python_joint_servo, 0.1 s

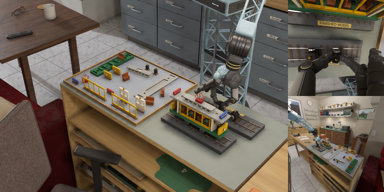R joints -77 65 -38 77 31 49 115, 560 627 933, 15 -12 -98, 20 -97 15, 20, tips 0 -23 175, 30 108 171, 0 21 178, -30 95 176. Torso joints 632. Camera 1610 1631 1957, -45 -69 -57, -83 56 -2
arm.servo_j([-1.342, 1.126, -0.661, 1.347, 0.533, 0.862, 2.003])
arm.gripper.move(0.020)
arm.move_thumb(0.000, -0.023, 0.175)
arm.move_index(0.030, 0.108, 0.171)
arm.move_middle(0.000, 0.021, 0.178)
arm.move_ring(-0.030, 0.095, 0.176)
torso.move(0.632)

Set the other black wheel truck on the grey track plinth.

arm.servo_j([-1.344, 1.127, -0.659, 1.349, 0.535, 0.855, 2.004])
arm.gripper.move(0.005)
arm.move_thumb(0.000, -0.009, 0.171)
arm.move_index(0.030, 0.108, 0.170)
arm.move_middle(0.000, -0.001, 0.169)
arm.move_ring(-0.030, 0.096, 0.176)
